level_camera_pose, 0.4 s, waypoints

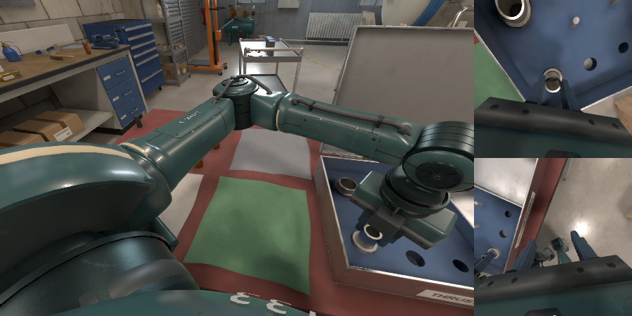R 413 246 -20, 16 98 9, 44 1 -90, 68. L 257 341 189, 13 98 12, 63 1 -77, 31. Base. Head 43 40. Camera 416, 0 64 77, 100 0 0
R603562245516598509544501410068 L564585297513598512563501423031 B500500500 E500500

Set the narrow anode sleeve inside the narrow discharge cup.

L564588297513598512563501423027
